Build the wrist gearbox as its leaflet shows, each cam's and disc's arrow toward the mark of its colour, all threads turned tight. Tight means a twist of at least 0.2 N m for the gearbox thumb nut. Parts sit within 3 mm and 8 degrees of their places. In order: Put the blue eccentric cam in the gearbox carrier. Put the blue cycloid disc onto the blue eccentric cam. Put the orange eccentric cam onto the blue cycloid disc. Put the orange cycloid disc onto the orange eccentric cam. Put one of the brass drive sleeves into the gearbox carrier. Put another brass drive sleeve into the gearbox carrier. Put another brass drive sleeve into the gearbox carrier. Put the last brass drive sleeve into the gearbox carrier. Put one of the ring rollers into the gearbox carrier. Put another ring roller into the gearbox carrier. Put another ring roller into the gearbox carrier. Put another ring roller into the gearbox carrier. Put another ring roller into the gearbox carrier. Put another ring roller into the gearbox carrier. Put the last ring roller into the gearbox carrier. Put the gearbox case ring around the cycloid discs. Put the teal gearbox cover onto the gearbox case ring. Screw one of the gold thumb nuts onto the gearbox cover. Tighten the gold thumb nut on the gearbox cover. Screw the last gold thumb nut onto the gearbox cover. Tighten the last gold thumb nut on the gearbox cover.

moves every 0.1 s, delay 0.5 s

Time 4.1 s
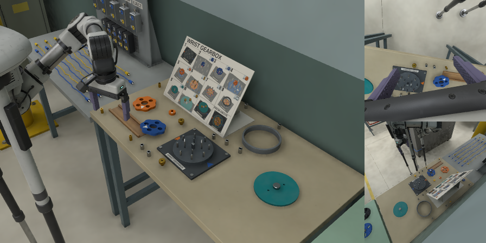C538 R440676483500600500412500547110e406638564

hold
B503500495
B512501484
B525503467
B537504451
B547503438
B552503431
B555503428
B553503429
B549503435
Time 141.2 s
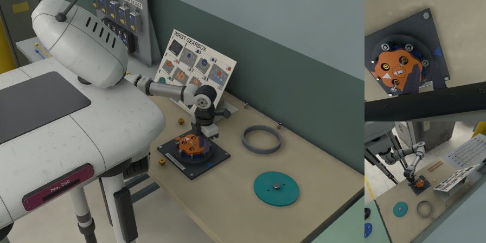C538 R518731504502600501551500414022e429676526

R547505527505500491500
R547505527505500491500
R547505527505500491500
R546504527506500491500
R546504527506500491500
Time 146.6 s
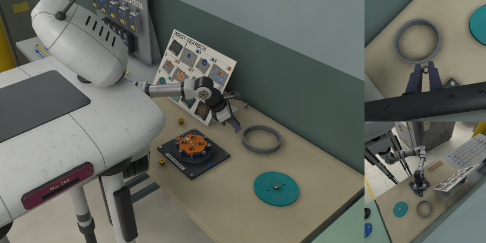C538 R546725522559580501501500400014e421691523

R452497472499514501500
R455501474499512501500
R460509477499510500500
R474518485499506500500
R489523494
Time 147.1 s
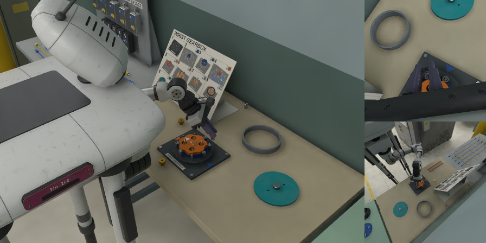C538 R522723508558581487477500403014e399696509

R499517499500501501500
hold
hold
hold
R500503501
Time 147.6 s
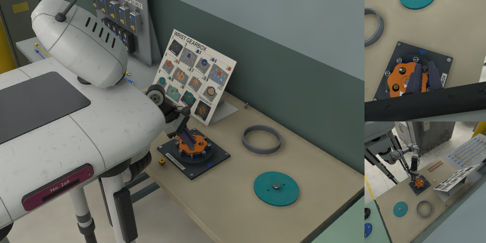C538 R506728499555581478464499407014e387703495

R500506501
R500508501
R500508500
R500510500
R500511500
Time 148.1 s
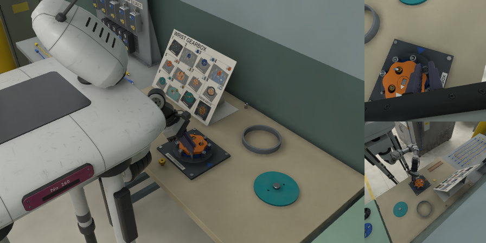C538 R506730499555581478464500407014e387704495

R500508500
hold
hold
hold
R500500500500500500510
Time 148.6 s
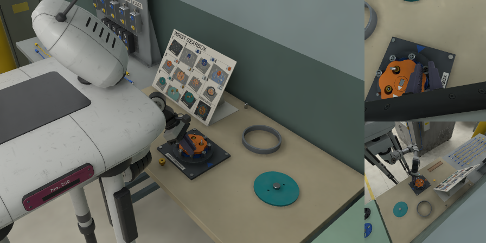C538 R506735499555581478464500407014e387706494

R500500500500500500508
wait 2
R500495500
R500486500
R506479505500496500500
R517477514500490500500
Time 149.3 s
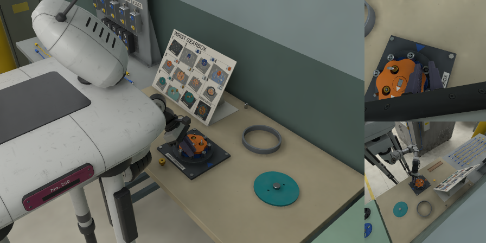C538 R506735499555581478464500407024e387707494

R528482523500484500507
R536491530500481499500
R540499533500480499500e528490530
R541502535500479499500e533491530
R541504535500479499500e537491529
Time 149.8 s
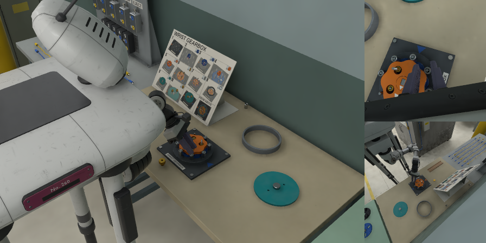C538 R507729501555581480467500406022e389702498

R540505535500479500500e539491528
R541506535500479500500
R541506535501479499500
R540507534501480499500
R540507534501480500500
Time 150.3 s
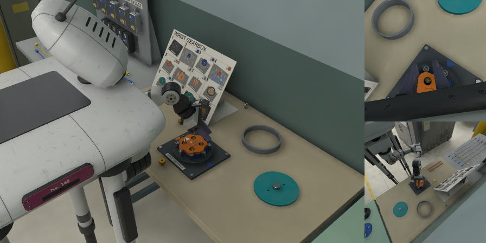C538 R526727516559581499499499400029e404695513

R540507535500479500500
R540507536500479500500
R537507538500479500500
R534506540501479500500
R529506544501479499500
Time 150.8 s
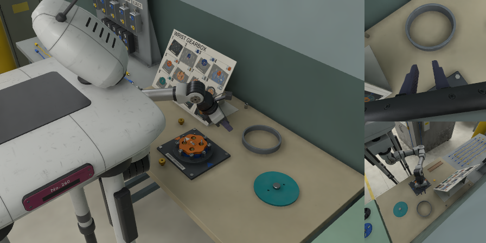C538 R546730533556581519534499406029e425692525

R523505547500480499500
R515504550500480500500
R508502552500479500500
R502502553501479500500
R497502554501479500500
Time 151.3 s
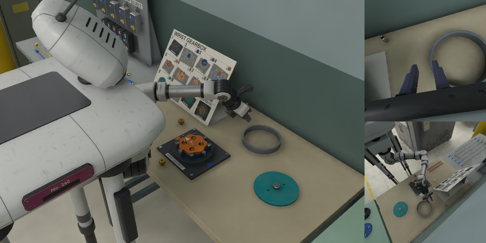C538 R565733552545581537564499424029e449692531

R496505548500483500500
R496510538500489500500
R497511524500494500500
R498507512
R499502503
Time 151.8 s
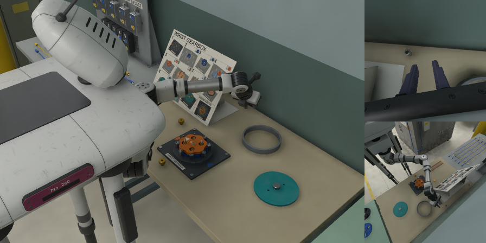C538 R570735577530581550587499450029e465691531

hold
hold
R500509500
R500518501
R500520501
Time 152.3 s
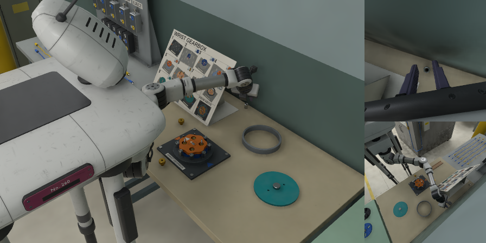C538 R569738591522581554593499464029e470692530

R500515500
R500507500
R500503500
hold
R500500499500500500471
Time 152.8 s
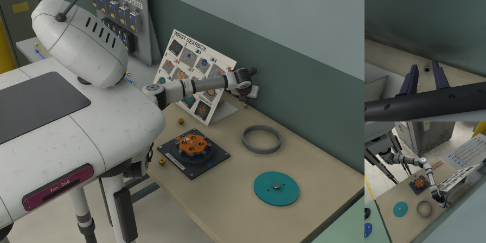C538 R569743591522581554593499464029e470694530

hold
hold
hold
hold
hold
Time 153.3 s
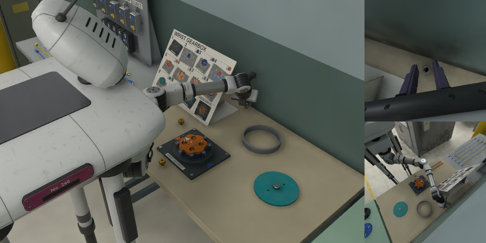C538 R569745591522581554593499464029e470695530

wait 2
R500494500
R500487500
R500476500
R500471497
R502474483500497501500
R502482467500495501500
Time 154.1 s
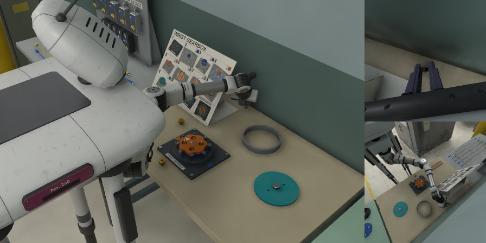C538 R568745591522581554593499464015e470695530

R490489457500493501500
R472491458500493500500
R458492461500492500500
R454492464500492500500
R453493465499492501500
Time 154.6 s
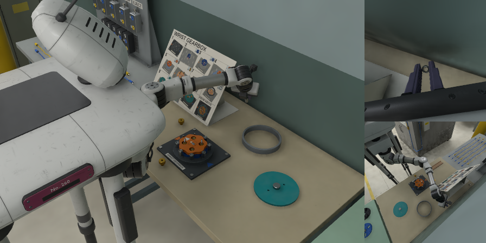C538 R569734587521581555594499466016e469689530

R453493465499493501500
R453493465499493501500
R452493466500492501500
R453492466500492501500e467490495
R453492466500492500500e465471492
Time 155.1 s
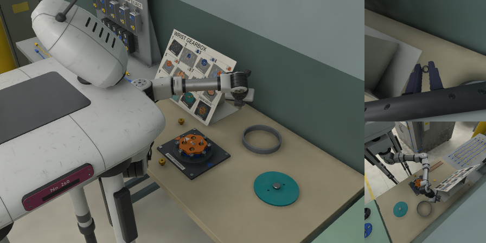C538 R553729567514581558597499478015e453687531

R453492466499492501500e466460490
R452494466499492501500e466457486
R455499467499493501500e469466485
R460507470499494501500e473470485
R475516481e485483491
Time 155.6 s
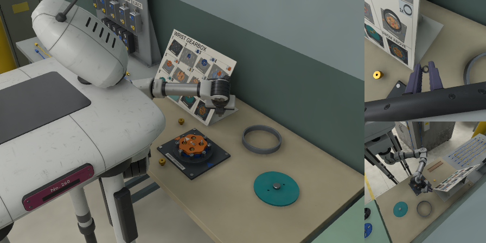C538 R530724549507581559599499490015e435682528

R489522493e496496497
R498518499
hold
hold
R500500500
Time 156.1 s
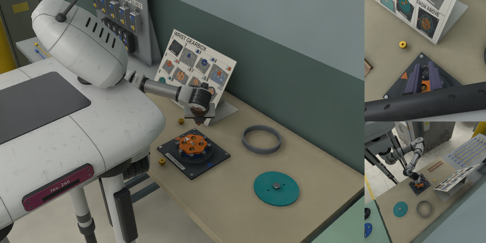C538 R509724533500581559600499501015e422666522

hold
hold
R500503500
R501507500
R501509500
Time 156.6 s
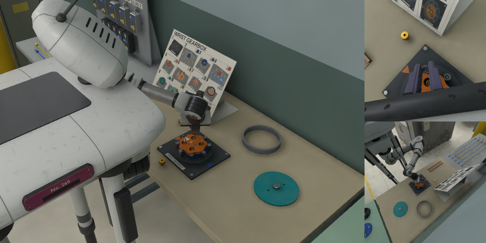C538 R508729532499581558600500502015e422667522

R501509500
R500510500
R500512500
R500508500
hold
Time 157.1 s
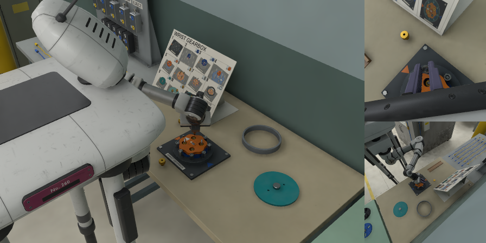C538 R508731532499581558600500502015e422668522

R500500500
hold
hold
R500500500500500500510
R500500500500500500507
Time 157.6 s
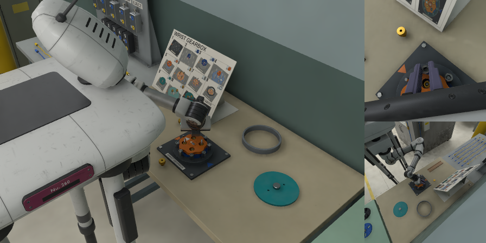C538 R508736532499581558600500502015e423670523

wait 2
R500495500
R500485500
R504477503502496500500
R512472507504491501500
R523474513506486501514e544475509
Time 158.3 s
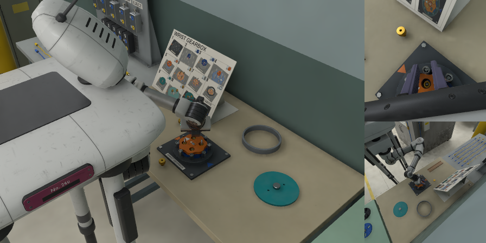C538 R508736532499581558600500502022e423670523

R532479519507484501500e556469507
R536483522507483502500
R538486522507483502500
R538487522507483502500
R538488522508484503500e560491497
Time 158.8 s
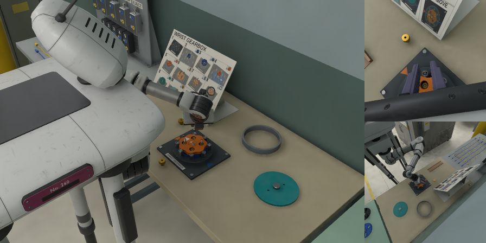C538 R512725535492579561599500512022e431664525

R538487523507484503500e561487491
R539486523507484503500
R537491522506485503500e557500487
R533498520505487503500e553502485
R521501517502491506500e540503487
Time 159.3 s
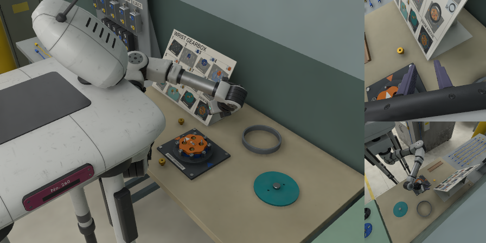C538 R531718546470570565591501541036e462657527

R504500513496496510500
R491500511491499513500
R488501512489500513500e508497495
R489501512489501514500e511496494
R491499512489501514500
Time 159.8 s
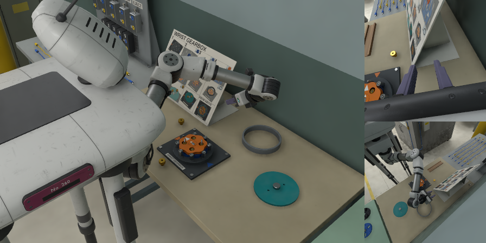C538 R548714557450561561578502562036e489656520

R490500512488500514500
R490501513488500514500e513508496
R489500515491500511500e509503496
R487500517496501506500
R485500518
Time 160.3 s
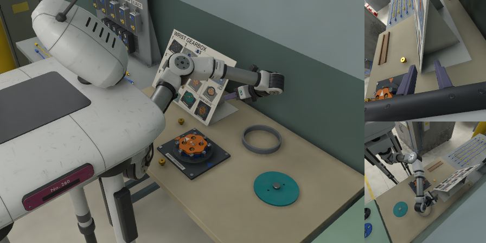C538 R543714563435557550574531560036e494656518

R487500516500500500500
R492500511
R497500505
R499500501
hold
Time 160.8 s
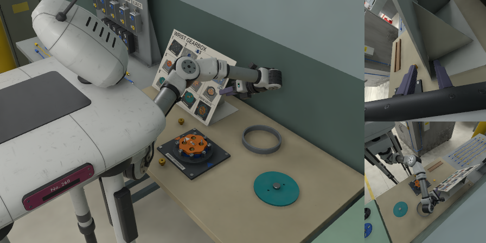C538 R537714570427553543568549555036e496658518

R500500500500500500464
hold
R500500500
hold
hold
hold
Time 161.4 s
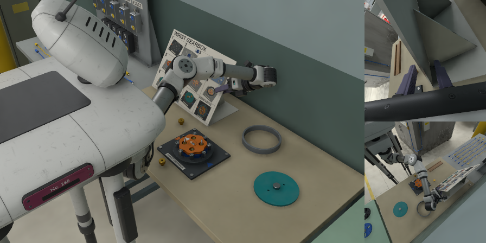C538 R534714573427553543568549555035e495658518

hold
hold
R507500491
R515499482
R521499474
R521499474e516496489
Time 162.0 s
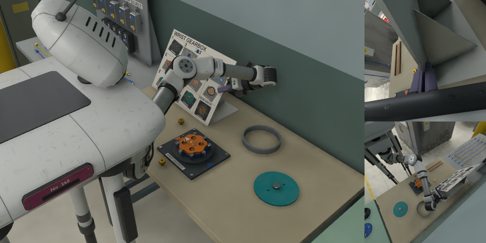C538 R534714573427553543568550555003e495658518

R521499473e519493486
R521499474e520492484
R520499476e518494485
R517500480e515496487
R510500487e509497492
hold
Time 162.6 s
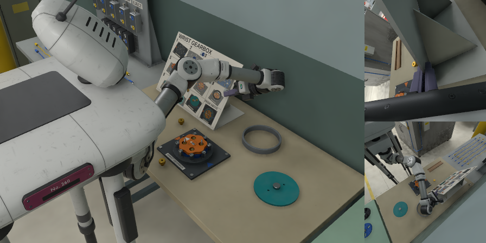C538 R542714563427553543567550555003e502657514

hold
hold
hold
R500500500500500500533
hold
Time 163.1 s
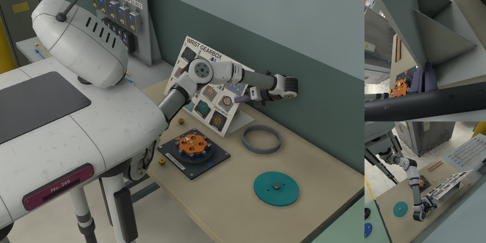C538 R550714554427553543568549555003e509655509

hold
hold
hold
hold
R501500500
R504500496
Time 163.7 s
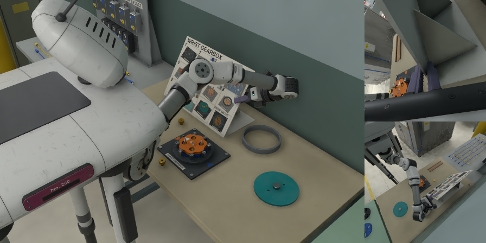C538 R550714554427553543568549555024e509656509

R508501491
R512501484e512497489
R514500481501500499500e514494486
R514499482505500494500
R512501485508500489500
R510501487511500486500
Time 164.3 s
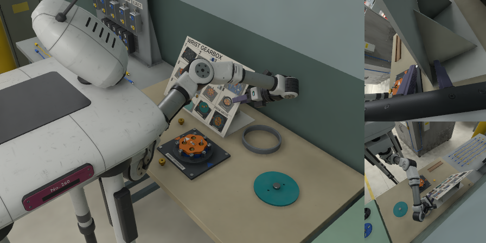C538 R551714553427553543568549555036e510656508

R509500488511500486500
R509500487511500486500
R510500488511500486500e493491501
R510499488511500486500e492496504
R507500488510500486500e490496506
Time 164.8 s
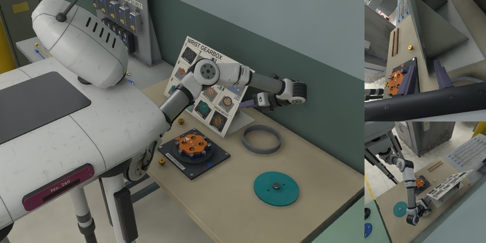C538 R557714545432556548572538558036e512651504

R491503487506506490500e477492513
R474506486501513495500e463487519
R460504484498517499500e450490525
R457499483497518499500e444495526
R455497483497519499500e440501526
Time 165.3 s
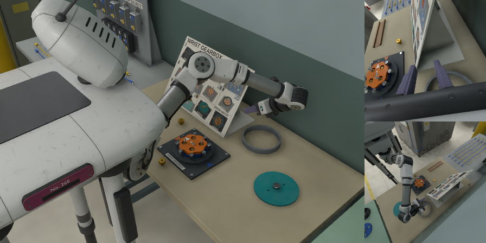C538 R562714538447560559578507562036e508647505

R457498484498518499500e443502521
R464503486498515500500e456502513
R475508490498510501500e470506510
R487508495499505501500e485508507
hold
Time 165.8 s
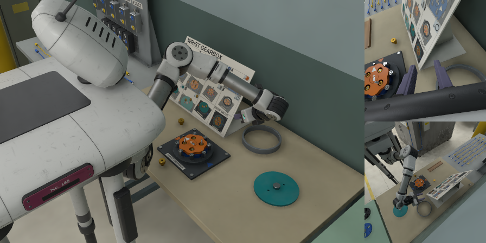C538 R548715530468564570591500542036e483643516

hold
hold
R499500500 B500501500
B499505500
B497511499
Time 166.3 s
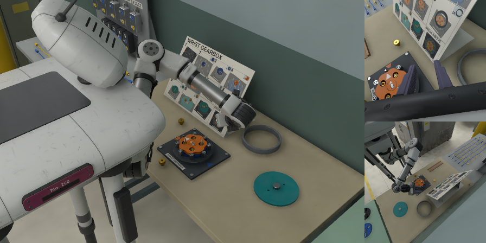C538 R535717525483566573597500523036e470645521

B496518499
B495524499
B494529499
B493533498
B492537498
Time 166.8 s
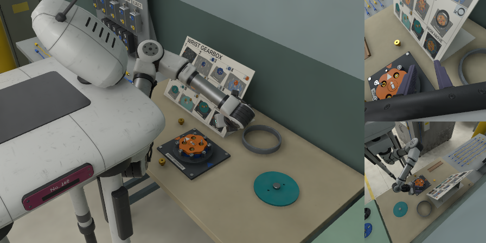C538 R533717526482566573597500523036e468645522

B491541498
B491544498
B491545498
B490545498
B490545498
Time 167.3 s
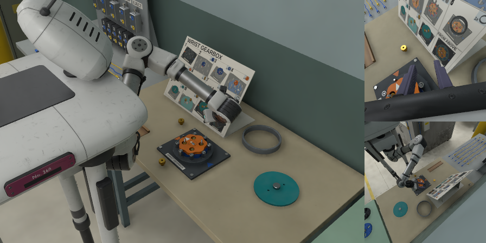C538 R520717536483566573597500523036e457645531

B490544498
B491542498
B492538498
B493535498
B494530498
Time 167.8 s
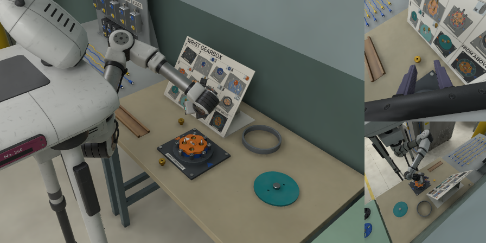C538 R504717548483566573598500522036e439645544

B495526499
B496520499
B497514499
B498507499
hold
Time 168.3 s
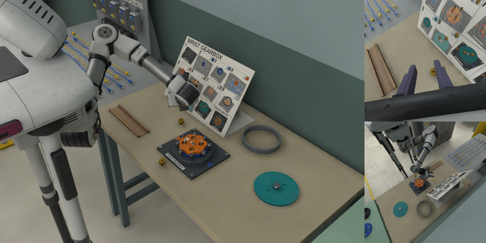C538 R490717559484566574598500521036e425645556

hold
hold
hold
hold
R492497519500507500493e473504506
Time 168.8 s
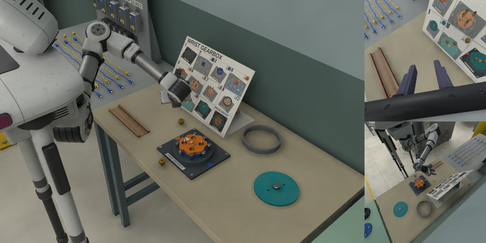C538 R485717562484566574598500521036e420645560

R485495536500514500500e446511511
R482497541500515500500e438521513
R486500534500513500500e449520507
R489503529500511500500e458512501
R489502528500510500500e459513500
R488502528500510500500e459521501
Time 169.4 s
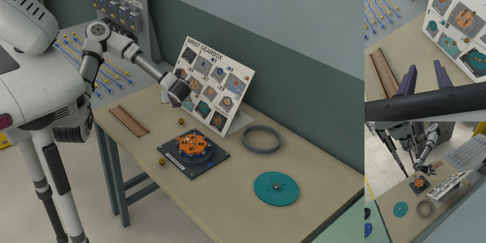C538 R482716569490566575599500512029e411647562

R488503528500510500500
R489503528500510499500
R489503528500510499500
R488503528500510500500
R488503529500510500500
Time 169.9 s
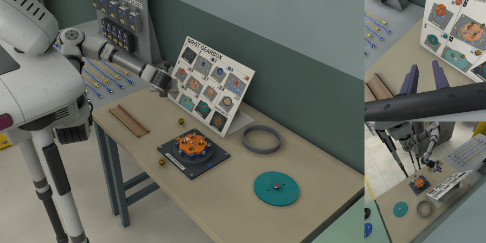C538 R476717585505566575600501493029e388656563

R488502528500510500500
R489503528500510500500e474504489
R489503528500510500500e476504489
R489503528500511500500e479504489
R488502528500511499500e481504489
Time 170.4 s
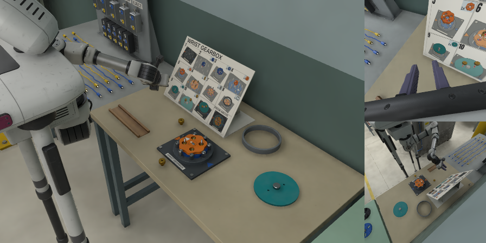C538 R470719597517566573597500477029e370660559

R488502528500510499500e483502490
R488502528500510500500
R489503528500510500500
R489503528500510500500
R488503528500510500500
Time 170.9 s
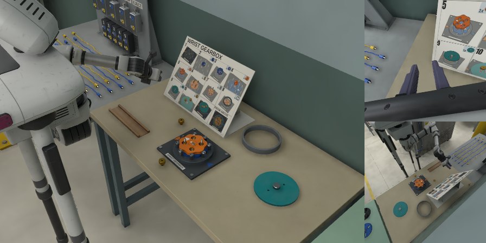C538 R465720612530567568592501460029e359662554

R489502528500510500500e499496498
R491503529500510500500
R492502529500510500500
R493504530500511500500
R501504538500514500500
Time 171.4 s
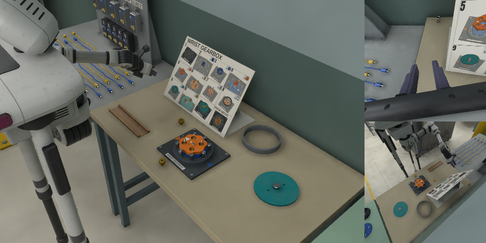C538 R459722626541567562583500445029e354663551

R510507545500517500500
R528509542500518499500
R543510533500517499500
R555509522501512500500
R559509515
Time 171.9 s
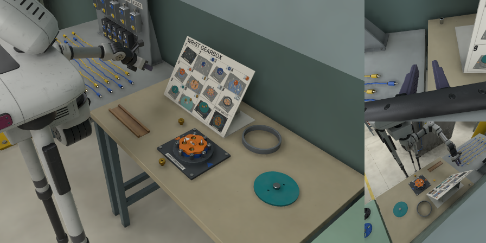C538 R454723641552567553572500430029e357666553

R561509511
R561509511
R561509511500500500500
R560509511
R551512509
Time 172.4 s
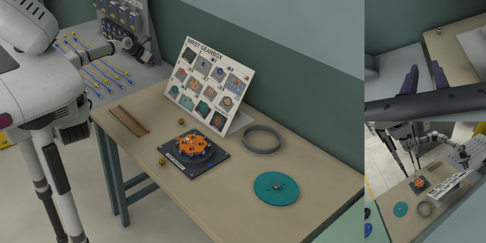C538 R475729659564567538552500414029e380684566

R538515506
R521512504
R509504502
hold
hold
